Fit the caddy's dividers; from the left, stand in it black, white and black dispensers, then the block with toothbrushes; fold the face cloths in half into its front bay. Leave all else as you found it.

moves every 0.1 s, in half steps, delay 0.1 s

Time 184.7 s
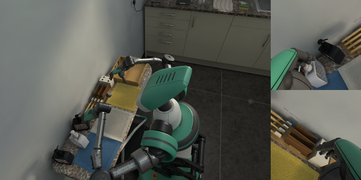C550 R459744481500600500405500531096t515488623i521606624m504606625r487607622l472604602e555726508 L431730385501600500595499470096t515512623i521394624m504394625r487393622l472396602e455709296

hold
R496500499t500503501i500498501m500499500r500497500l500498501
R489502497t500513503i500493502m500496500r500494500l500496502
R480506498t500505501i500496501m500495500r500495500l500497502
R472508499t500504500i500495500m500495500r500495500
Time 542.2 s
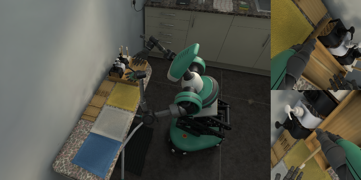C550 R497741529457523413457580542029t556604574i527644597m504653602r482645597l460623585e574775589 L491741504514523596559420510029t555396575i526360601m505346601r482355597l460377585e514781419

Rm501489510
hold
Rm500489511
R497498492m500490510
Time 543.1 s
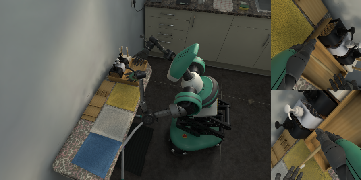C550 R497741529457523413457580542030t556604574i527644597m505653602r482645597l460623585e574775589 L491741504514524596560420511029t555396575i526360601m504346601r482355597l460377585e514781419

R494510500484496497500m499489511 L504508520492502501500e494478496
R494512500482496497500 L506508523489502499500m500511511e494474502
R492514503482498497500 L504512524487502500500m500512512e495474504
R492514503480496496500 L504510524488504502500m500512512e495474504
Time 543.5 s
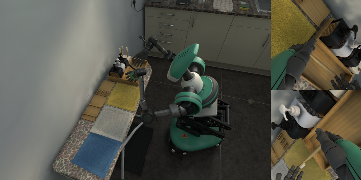C550 R496743531458518411459584536030t556604574i527644597m504654601r482645597l460623585e575778589 L491743507514533593561423519028t555396575i526360601m504347602r482355597l460377585e513775418

R494514502480496496500 L502512520490504501500m501512512e497480503
R492516503480496496500 L504512518494502500500e497486499
R492514503480496498500m500488513 L503510516499502498500e498490494
R492516503480496498500m501487513 L502508514501504497500e499494492
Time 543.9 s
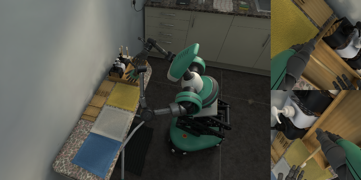C550 R495747533459510409463589527030t556604574i527644597m504654601r482645597l460623585e578783589 L492747509512544589562427528029t555396575i526360601m504346601r482355597l460377585e512769418

R492514503482496497500 L502508512501504497500e500496494
R494514502482496497500 L504508511502502499500m502513513e501498497
R494516500484496497500 L504510511502502499500
R494516500485496499500m499487512 L502508514502504499500
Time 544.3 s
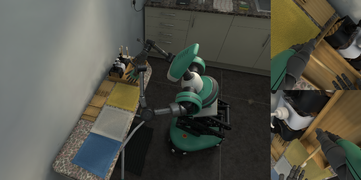C550 R494750535460505408465591520030t556604574i527644597m505654602r482645597l460623585e579785589 L492748510513547588562427530029t555396575i526360601m504346601r482355597l460377585e512767417

R493518498485496499500 L502510514501504497500m501514513
R493518498485498499500 L502510512
R493516498485498499500 L503508509504502499500m501514514
R495514497487496500500 L503508509
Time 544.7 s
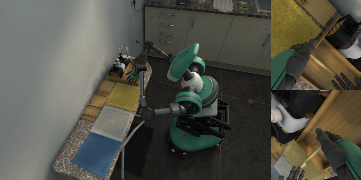C550 R494755536461501408468593515030t556604574i527644597m505654602r482645597l460623585e581788589 L492751511513549586562428532028t555396575i526360601m505347602r482355597l460377585e512767418

R496514495487496500500 L503506509
R496510495 L501506508
R496506493m499488512 L501504508
R497502492 Lm500513512
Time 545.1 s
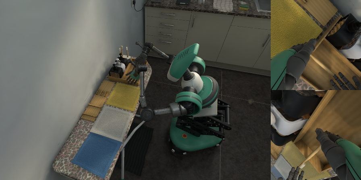C550 R493758537462498408469594511030t556604574i527644597m504653602r482645597l460623585e583791588 L492752511512550586562429533028t555396575i526360601m505347603r482355597l460377585e512768417

hold
L503500508
Rm500487513
Rm500486513 Lm500511510
R496494495 L503502508
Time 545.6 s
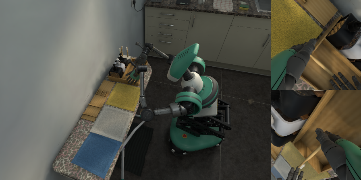C550 R493759537462498408469594511030t556604574i527644597m504654601r482645597l460623585e583791588 L492753511512550586562429533028t555396575i526360601m505348604r482355597l460377585e512768417

R497496497 L502504506m500510510
R499496498 L501504502
R500496500m501488512 L499502503m500511510
R498494501m501488511 L499500503
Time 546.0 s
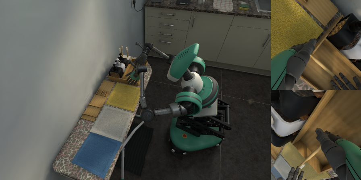C550 R493759537462498408469594511029t556604574i527644597m504651604r482645597l460623585e583791589 L492753510512550586562429532028t555396575i526360601m505348603r482355597l460377585e512769416

R498494501m501489510 L501500502m500510509
R499494503m500491509 L499498498
R501494504m500492507 L499496496
R503490508m500493507 L497492492
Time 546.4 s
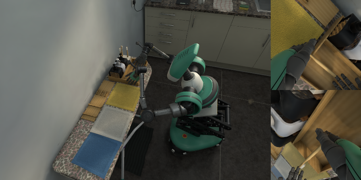C550 R494758538462497408469594510028t556604574i527644597m505649607r482645597l460623585e584791589 L491753509513549586562428532027t555396575i526359601m504350606r482355597l460377585e512769416

R504486511m500493507 L496488489
R503478516m499494505 L493480485m500505505
R503474516m499497502 L492474484e501482485
R501482510m499501499 L496480489m500499500e501482485
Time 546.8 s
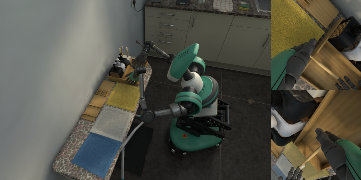C550 R495755541462496408468594509024t556604574i527644597m504642613r482645597l460623585e584790590 L490751506513548587562428530024t555396575i526359601m504356611r482355597l460377585e513769414

R501492504m500507493 L498492494m500492493
Rm500509492 Lm500492492
Rm500508492 Lm500494493
Rm500505494 Lm500496496
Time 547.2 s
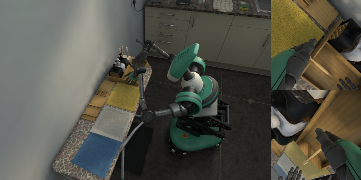C550 R495754542462495408468594508029t556604574i527644597m504651605r482645597l460623585e584789590 L490749505514547587562427530027t555396575i526359601m504349605r482355597l460377585e513767412

hold
R502502499 L502500499m500499499
R502504499 L504502499i500501500
Li500497496
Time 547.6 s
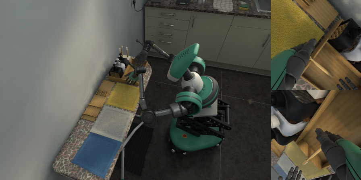C550 R495754542462495408468594508030t556604574i527644597m504653602r482645597l460623585e584789590 L490749505514547587562427530028t555396575i526359601m504347603r482355597l460377585e513767412

Lm500501500
hold
Lm500501500
R502496499 L500496500i501497496m500495494
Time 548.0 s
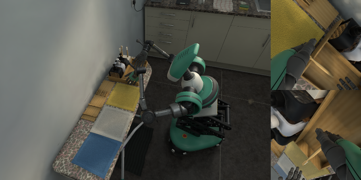C550 R495754542462495408468594508030t556604574i527644597m504653602r482645597l460623585e584790590 L490749505514547587562427530026t555396575i526359601m504352608r482355597l460377585e513767412

R504484499501500502500e505482503 L502484499i500501500e502494506
R506466498e515458506 L506468498501500502500i501497496e509482510
R506450500e522436503 L508450497m500497496e518466509
R506442498501500502500e521426499 L508442497501500502500m500501500e520454510
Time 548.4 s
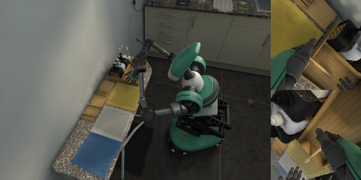C550 R495749542462495408467594508030t556604574i527644597m504653602r482645597l460623585e585786590 L491745505513547587562428529027t555396575i526361602m504349605r482355597l460377585e513765413

R504440499e518426496 L504440499e521450512
R502448499e515430495 L500448500i500501500m500496495e520452510
R500454500e517434494 L498456501i500497496e521454506
R500458500e517438494 L500458500e522456501
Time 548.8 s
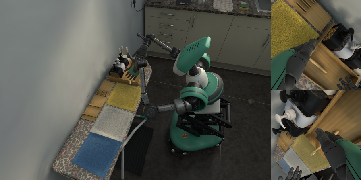C550 R496737542463495407466594508030t556604574i527644597m504653602r482645597l460623585e589770590 L492733505513547587563428529025t555396575i526361602m504351607r482355597l460377585e518755415

R500462500e516442492 L500460500e522458501
R500462500e514442491 L500462500m500501500e522458501
R498460501e514440491 L500460500e522456503
R499458498e514438491 L500458500i500501500m500497496e521454506
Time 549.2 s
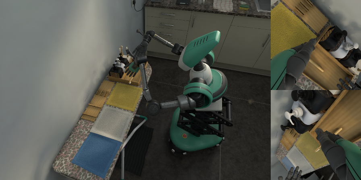C550 R496728542462494407466594508030t556604574i527644597m504653602r482645597l460623585e593755588 L491723505513547587563428529026t555396575i526359600m504352609r482355597l460377585e523743416

R499462498e514440491 L498460501i500497496e521456506
R498464501e512440492 L498464501m500494493e521460508
R496466501499500498500e512442492 L496468501e522462510
R498474501e512446492 L496474501499500498500e521468508
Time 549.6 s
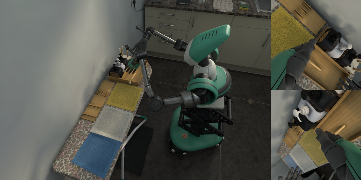C550 R496721542462495407466594508030t556604574i527644597m504653602r482645597l460623585e595745587 L491716505513547587563428529027t555396575i526359601m504350606r482355597l460377585e527737417

R498488501501500497500e511462494 Li500501500m500501500e518482511
R498500501e506482498 L498500501i501497496
Li501497496m500497496
Lm500494493
